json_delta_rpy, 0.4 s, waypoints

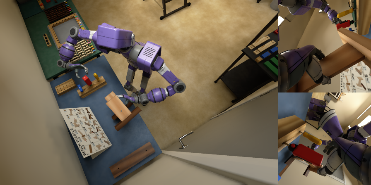R 341 -310 1024, 48 88 -3, -88 48 4, 60, tips 15 9 124, 21 84 125, 4 84 125, -13 85 121. L 422 97 1022, 94 -34 -6, 26 79 -56, 63, tips 10 -5 124, 23 -83 125, 6 -84 125, -11 -84 121. Base. Camera 587 465 2111, -29 -23 -93, -49 87 -6

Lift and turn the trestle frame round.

{"right": {"position": {"x": -0.6, "y": -0.2, "z": 0.2}, "thumb": {"thumb_x": 0.2, "thumb_y": -0.2, "thumb_z": -0.1}, "index": {"index_x": 0.0, "index_y": 0.7, "index_z": 0.3}, "middle": {"middle_x": 0.0, "middle_y": 0.2, "middle_z": 0.0}, "ring": {"ring_x": 0.0, "ring_y": -0.4, "ring_z": 0.2}}, "left": {"position": {"x": -5.9, "y": -3.4, "z": -3.2}, "rotation": {"roll": -16.0, "pitch": 4.9, "yaw": -2.5}, "grip": 0.50, "thumb": {"thumb_x": 2.1, "thumb_y": -56.0, "thumb_z": -17.1}, "index": {"index_x": -2.1, "index_y": 28.2, "index_z": -6.0}, "middle": {"middle_x": -0.4, "middle_y": 16.2, "middle_z": -3.6}, "ring": {"ring_x": -0.5, "ring_y": 7.9, "ring_z": -0.3}}}
